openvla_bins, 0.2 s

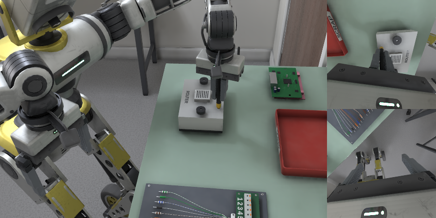R -186 106 678, 7 75 66, -56 58 -59, 110. L 148 -38 971, 8 75 66, -90 -23 37, 12. Base. Camera 725, -7 -75 -66

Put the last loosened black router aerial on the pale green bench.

128 128 128 128 128 128 255 128 123 122 131 156 152 18 128 128 128
